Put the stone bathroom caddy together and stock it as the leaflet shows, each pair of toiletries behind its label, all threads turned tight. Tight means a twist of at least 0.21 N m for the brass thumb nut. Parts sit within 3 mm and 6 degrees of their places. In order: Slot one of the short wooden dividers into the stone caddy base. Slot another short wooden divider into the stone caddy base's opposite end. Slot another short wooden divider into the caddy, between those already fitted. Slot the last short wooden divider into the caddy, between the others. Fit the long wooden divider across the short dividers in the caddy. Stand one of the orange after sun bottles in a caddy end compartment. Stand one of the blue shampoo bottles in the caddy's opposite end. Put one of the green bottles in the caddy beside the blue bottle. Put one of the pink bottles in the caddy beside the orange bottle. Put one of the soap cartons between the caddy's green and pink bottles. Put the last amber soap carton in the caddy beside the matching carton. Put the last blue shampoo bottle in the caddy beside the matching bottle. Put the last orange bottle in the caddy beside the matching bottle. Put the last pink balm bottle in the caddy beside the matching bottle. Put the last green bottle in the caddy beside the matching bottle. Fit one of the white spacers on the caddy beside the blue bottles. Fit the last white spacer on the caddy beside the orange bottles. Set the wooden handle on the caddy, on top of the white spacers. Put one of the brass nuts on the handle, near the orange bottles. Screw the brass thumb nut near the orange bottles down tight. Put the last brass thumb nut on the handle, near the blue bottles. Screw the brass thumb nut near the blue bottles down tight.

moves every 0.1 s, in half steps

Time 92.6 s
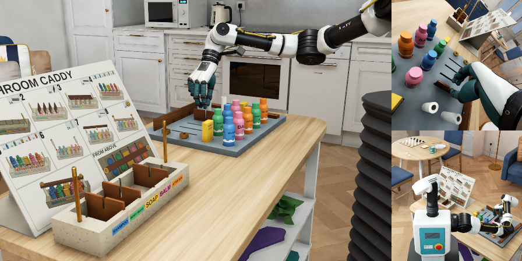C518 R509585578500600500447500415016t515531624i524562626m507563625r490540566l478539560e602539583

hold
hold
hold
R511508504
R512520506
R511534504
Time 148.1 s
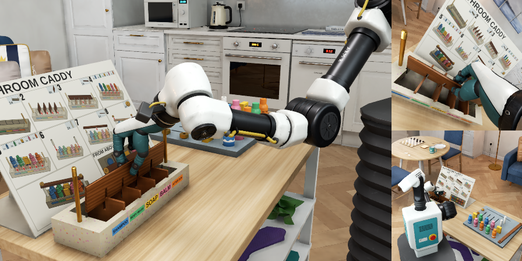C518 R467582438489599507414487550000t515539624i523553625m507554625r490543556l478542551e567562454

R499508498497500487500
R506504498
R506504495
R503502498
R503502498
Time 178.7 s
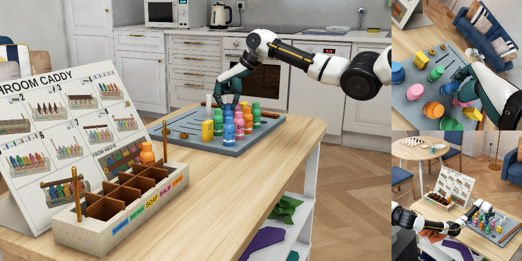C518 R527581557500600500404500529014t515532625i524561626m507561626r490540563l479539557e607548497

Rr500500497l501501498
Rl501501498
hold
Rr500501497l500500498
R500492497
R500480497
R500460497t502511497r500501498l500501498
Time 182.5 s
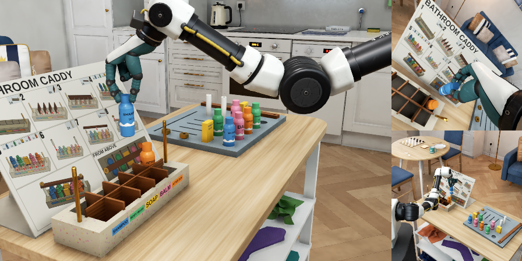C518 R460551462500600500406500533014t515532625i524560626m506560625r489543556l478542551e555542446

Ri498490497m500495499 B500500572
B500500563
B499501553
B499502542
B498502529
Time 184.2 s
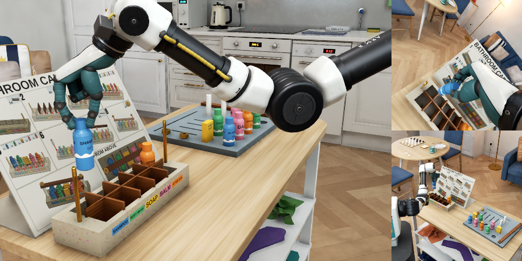C518 R450552423500600500401500513014t515532625i524560626m506560626r489543556l478542551e545543423

R505522486501506502500
R505538481503510500500
R504546476503512500500
R504544479503510500500
R505534484
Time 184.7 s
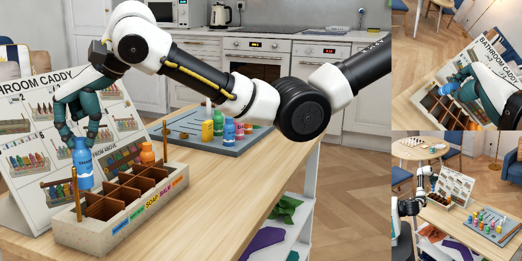C518 R450560419500600501402500520014t515532625i524560626m506560626r489543556l478542551e547547419

R504520492501502502500
R505514496
hold
hold
R503500498
hold
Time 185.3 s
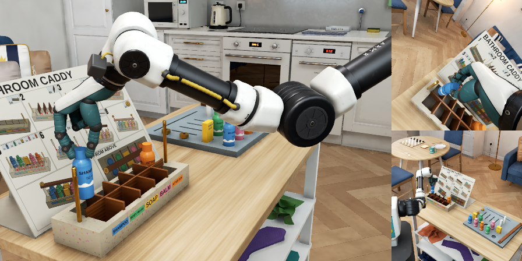C518 R450564418499600502402499521014t515532625i524560626m506560626r489543556l478542551e548548418

R504500499
hold
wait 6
R503508498500504500500
R503518498500506500500
R503536498
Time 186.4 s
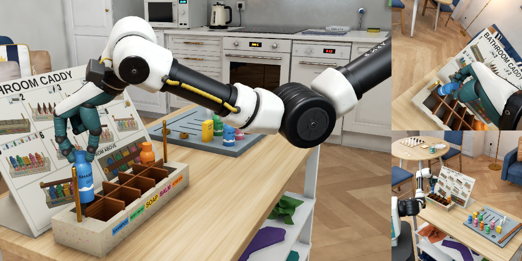C518 R450566418500600501403499524014t515532625i524560626m506560626r489543556l478542551e549549418

R504546499
R504552499
R504548499
R504538499
R504526499t502511497i498493498m500496498
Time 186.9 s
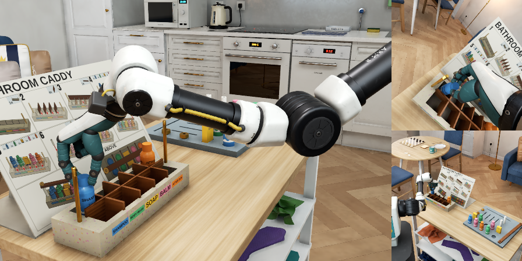C518 R450578418500600502403499524014t515532625i524560626m506560626r489543556l478542551e551553419

R503512498t501504499i499497499m500499499
Rt500499500i500501500m500501500
R504500499t500497500i500503500m500503500
Rt500495500i500505500m500505500
Rt500492500i500509499m500508500r500498503l501498503
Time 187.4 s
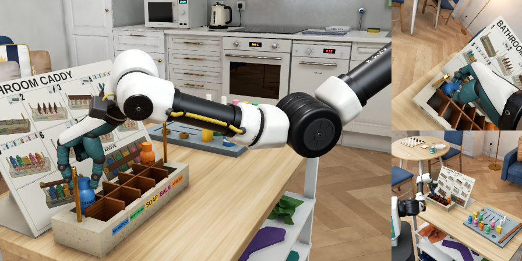C518 R450579418500600501403499524022t515527625i524565626m506564625r489543556l478542551e552554419

Rt500496500i500506499m500506500r501497504l500499503
Rm500503500r501498505l501498505
Rl500499502
Ri500499500r500501504l500500502
Rt500501500r499501504l500500502
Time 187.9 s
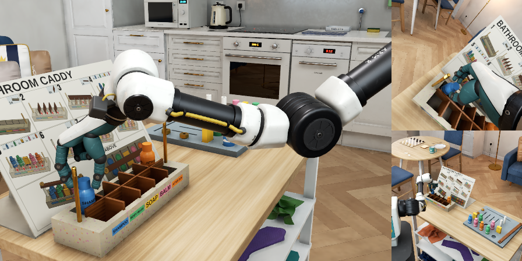C518 R450579418500600501403499524030t515524625i524569625m506569626r490541563l478540556e552554419

hold
Rr500500502
Rr500499501l500500501
Rl500500501
hold
R505498506
R506496521500496500500
R509492541500490500500l501499501
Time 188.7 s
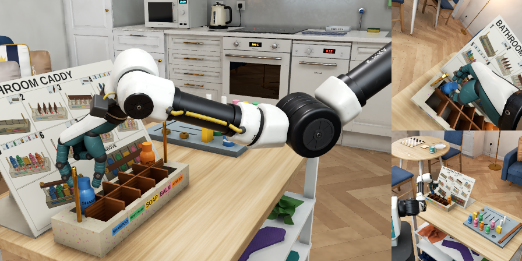C518 R450578419500600502403499523028t515525625i524568625m506569626r490540566l478540559e552554420

R511490560500486500500
R514484580500480500500
R521484598500474500500
R526482609498466501500
R533482614499462498500
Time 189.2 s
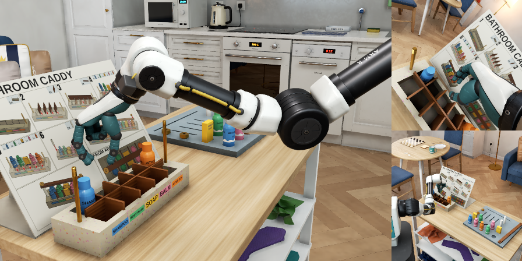C518 R453575440499600501400499503028t515525625i524568625m506569626r490540566l479539560e554557441

R537480613499462498500
R542480612499462498500
R544486605498466501500
R542494594498472501500
R539502579499478498500
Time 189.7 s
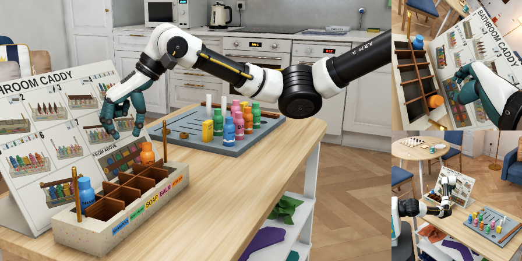C518 R463571467499600501404499473028t515525625i524568625m506569626r490540566l479539560e563550474

R532504561499484498500
R524504537
R515502516
R508500504500500500500
R504500499
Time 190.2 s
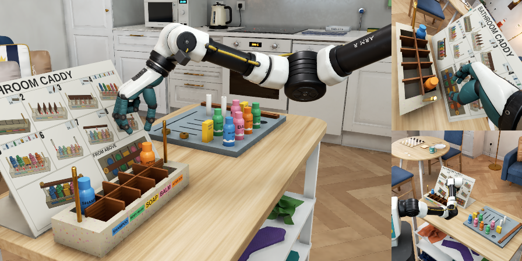C518 R467572476500600500406500466028t515525625i524568625m506569626r490540566l479539560e568545484

hold
hold
B502501492
B505503479
B509505463
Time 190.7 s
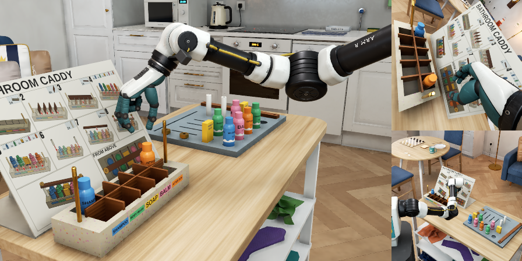C518 R468572480500600500405500468028t515525625i524568625m506569626r490540566l479539560e569545485

B512507449
B515508437
B517509429
B518509424
B518509424
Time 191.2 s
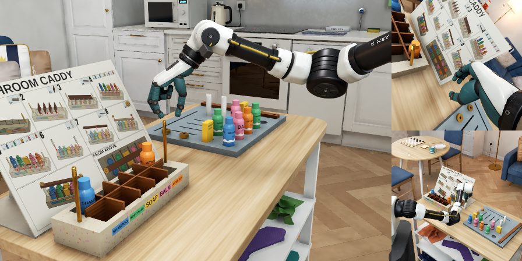C518 R486572509500600501401500490028t515525625i524568625m506569626r490540566l479539560e586545492

B517508427
B516507434
B514506443
B511505456
B508504472
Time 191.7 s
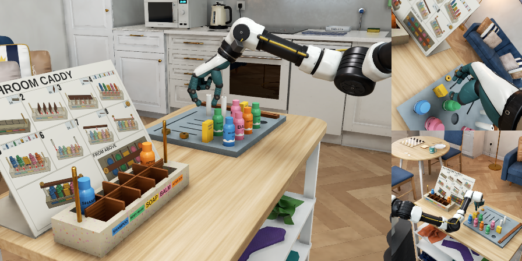C518 R511572535500600500401500512028t515525625i524568625m506569626r490540566l479539560e603545496

R502502499 B504502488
hold
hold
hold
R506492505500498500500 B500500500
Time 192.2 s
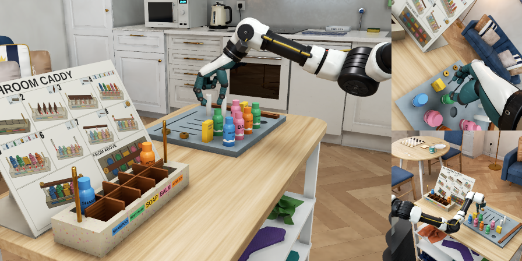C518 R513572537500600500401500514028t515525625i524568625m506569626r490540566l479539560e604545496

R513484513500494500500
R526486528500488500500
R533498535500484500500t500498500i500502500m500502500
R529514533500488500500
R518522519500492500500
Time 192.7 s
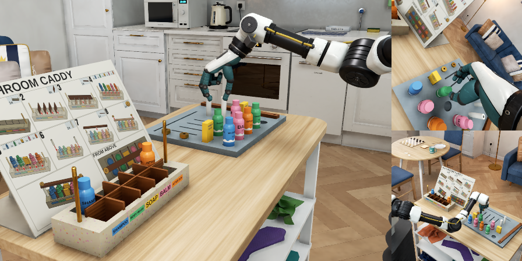C518 R518571544500600500400500505031t515524625i524570625m506570626r490540566l479539560e606540499

R509522505
R504516499
hold
R503504498
R503502498
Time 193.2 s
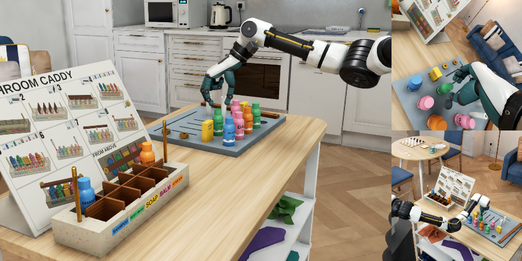C518 R519575545500600500400500503032t515523625i524570625m506571626r490540566l479539560e606541499

hold
hold
hold
R501514494
R498528491
R499534493
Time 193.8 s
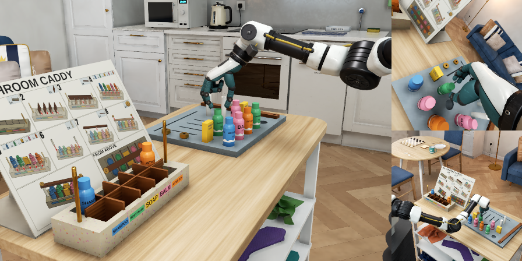C518 R519578545500600500400500504032t515523625i524570625m506571626r490540566l479539560e606542498

R502528496
R503518498
hold
hold
R502500496t500507500i499495500m500495500
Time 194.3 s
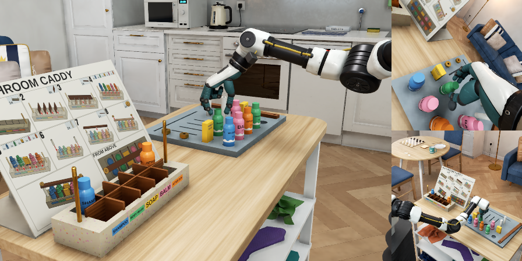C518 R519582545500600500400500504032t515523625i524570625m506571626r490540566l479539560e606544497

hold
Rt500507500i500495500m500494500
Rt500506500i500495500m500494500
Rt500506500i500495500m500494500
Rt500503500i500497500m500494500
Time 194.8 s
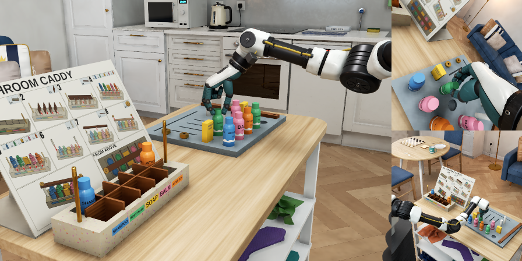C518 R518582545500600500400500504016t515531625i524564626m506562626r490540566l479539560e606544497

Rt500500499i500500499m500494499
Rt500507498i499497499m500498499
Rt501513496i499495499m500497498r500500497l500500498
Rt501514496m500498498l501500497
Rt501512497i499494499m500496498r500500497
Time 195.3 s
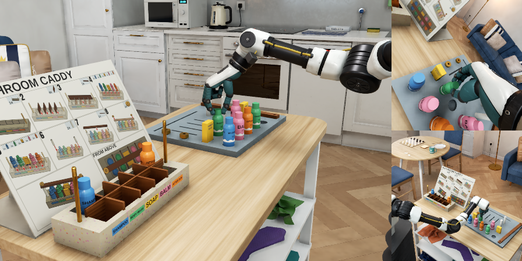C518 R518582545500600500400500504014t515533624i524564626m506561626r490540563l479539557e606544497

Rt501510497r500500497l501501497
Ri499493498
Rr500500497l500500498
Rr500501497l500500498
hold
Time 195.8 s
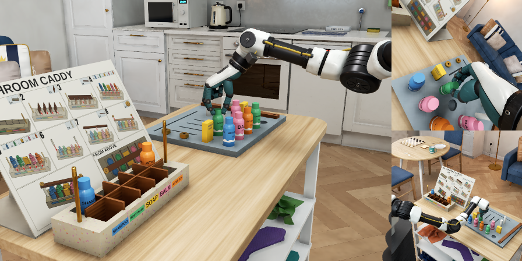C518 R519582545500600500400500504014t515533625i524563626m506561625r490540559l479540554e606544497

R502492499t501511497r500501497l500501498
R502478499
R503456498t501512497r500501498l500501498
R502436496
R498424491i499493498m500495498r500501499l500501499
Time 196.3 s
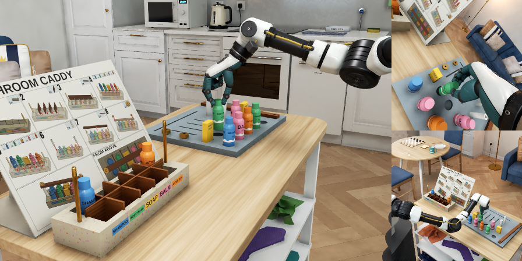C518 R518572545500600500400500504014t515533625i524563626m506561625r490542557l478541551e606541498

R491420482t501514496i499492498r500501499
R475434461498498501500i499492497
R454454437r499501499
R436474415500498500500m500494497
R432482406
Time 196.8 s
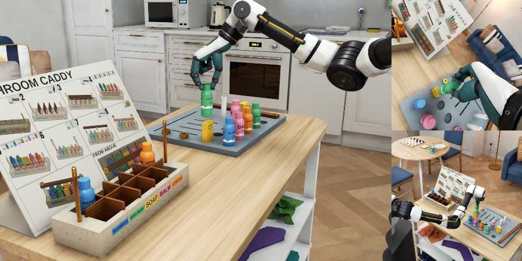C518 R508560531500600500400500502013t515533625i524563625m507561625r490543556l478542551e597542495

R433484400
R435484401500498500500
R437484400t503514496
R436486398500496500500
R439486395
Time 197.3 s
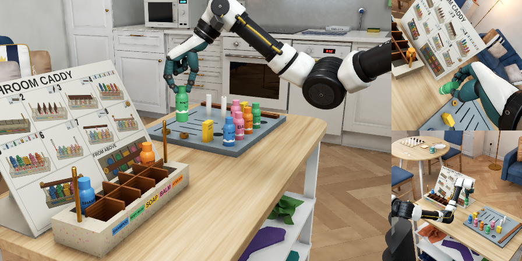C518 R491556506500600500400500501014t515533625i524563625m507560625r489543556l478542551e578549479

R442486396
R445486396501498502500
R445486396
R448486394500498500500
R448488391500498500500
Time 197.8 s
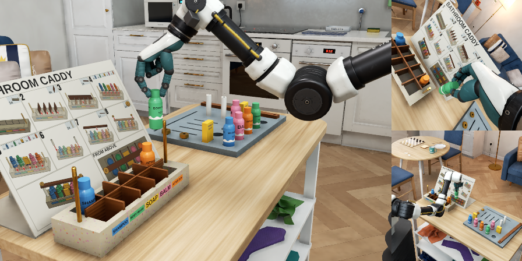C518 R477552480500600500400500499014t516533625i524563625m507560625r489543556l478542551e562549458

R451492391500496500500
R451496388
R454502389m499495499
R456510388500498500500
R460516390
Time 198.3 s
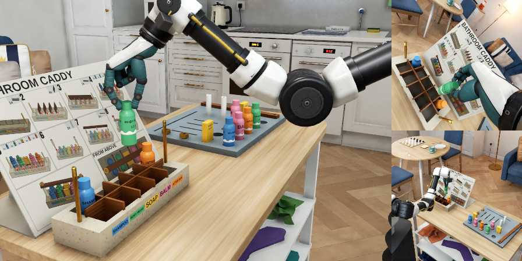C518 R464552453500600500400500497013t516533625i524563625m506560626r489543556l478542551e553546436

R461520388
R465524396501498502500
R472524408
R479528430
R488532456500500500500
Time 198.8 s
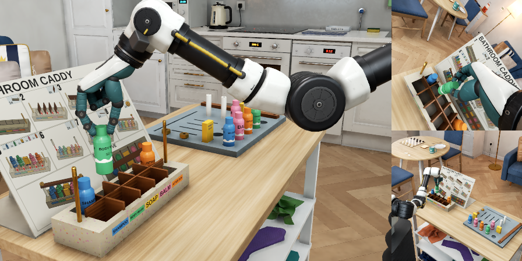C518 R457558432500600500400500496013t516533625i524563625m506560626r489543556l478542551e551544420

R496532478
R500524490
R502514496
hold
R503504498
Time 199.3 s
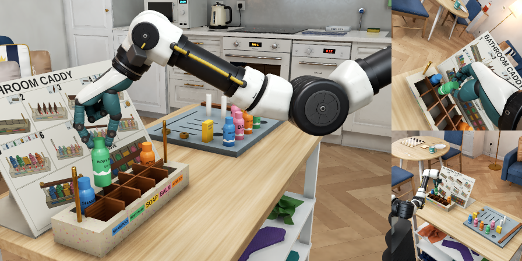C518 R456563429500600500400500496013t516533625i524563625m506560626r489543556l478542551e552545418

hold
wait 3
R502502499
Rt501514496i498491498m500496498
hold
hold
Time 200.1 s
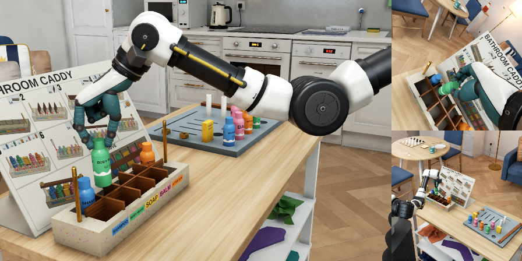C518 R456564429500600500400500496013t515533625i524564626m506560625r489543556l478542551e552545418

hold
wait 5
R503506500497502502500
R504516502495504504500
R506534501497504502500
R503548498500504503500
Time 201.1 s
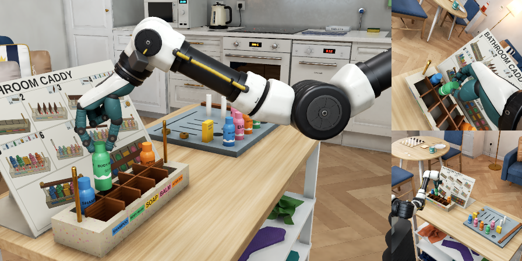C518 R456566430498600498400498498013t515533625i524563626m506560625r489543556l478542551e554548418

R502556496
R500554497t502513496i498490497
R502542499
R502528499t501510497i499492497m500497498
R503514498t500503499i500497499m500499499
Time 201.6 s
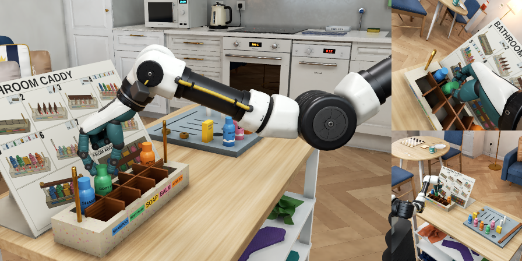C518 R456578430498600498400498499013t515533625i524563626m506560625r489543556l478542551e557552418

Rt500499500i500501500m500501500
Rt500497500i500504500m500503500
Rt500496500i500506500m500505500
Rt500492500i500508500m500508500r500498504l501499504
Rt500494499i500503500m500506500r500499503l500499503
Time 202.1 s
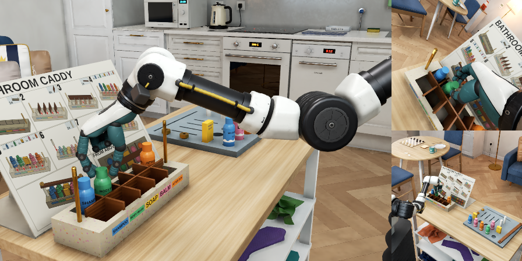C518 R456579430498600498400498499024t515528625i524569626m506566625r490542556l478541552e557552418

Rt500497500i500499500r500498507l501498506
Rr500499504l500499503
Rl500500503
Rr500500502l500500502
hold
Rr500500502
Rr500500502l501500501
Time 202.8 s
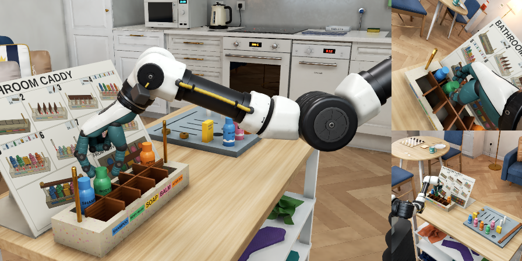C518 R456579430498600498400498499029t515525625i524569626m506569625r490540565l478539559e557552418

hold
hold
R497500500503496498500
R494500499505494496500t500507499i500494499m500495500
R496500498503494498500
R500502497i500495500
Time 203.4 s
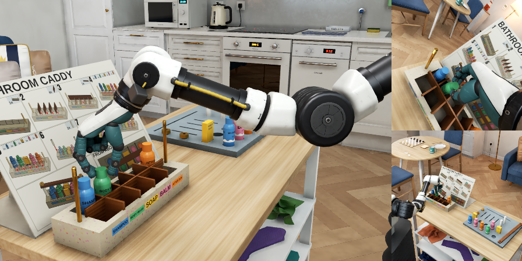C518 R455579430500600500400500495019t515530624i524564625m506565625r490540565l479540559e555550419

R502500499t500504500i500496500m500495500
Rt500498500i500501500m500495500
Rm500495500
Rm500495500
Rt500502500i499499500m500500499
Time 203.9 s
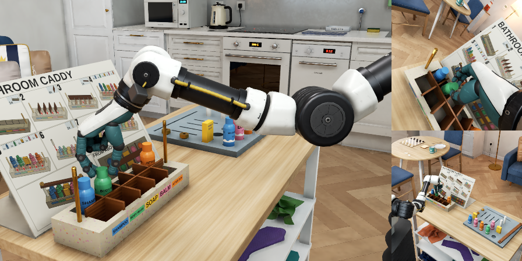C518 R455579430500600500400500495018t515528624i524564625m506559625r490540565l479540559e555550419

Rt501507499i499497500m500499499r500500499l500500499
Rr500500497l500500497
R503500498i500497499m500498499
R503498498t500506499i500496499m500497499r500500497
R502496496t500507498r500500497l501501498
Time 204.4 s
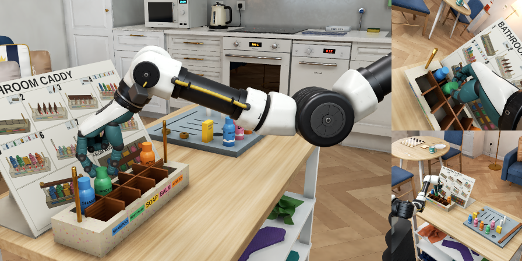C518 R455579430500600500400500495015t515531624i524563625m506559625r490540562l478540556e555550419

R502494496t500508498i499496499m500497499l501501498
R504496495t501509498i499494499m500496499r500501497l501501498
R503502498r500501497l500500498
R503506498t501506498i499495499m500497499r500500498
R502506499t500502499i500499499m500499499r500500501l500500501
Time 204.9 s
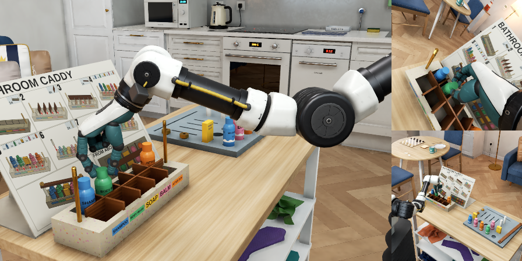C518 R456578430500600500400500495014t515532624i524563626m506558625r490541558l478540553e556550418

Rt500499500i500502500m500502500
Rt500497500i500504500m500504500r500500502
Rt500495500i500506500m500506500
Rt500494500i500506500m500509500r500500502l500499502
Rt500496500i500502500r500500503l501498503
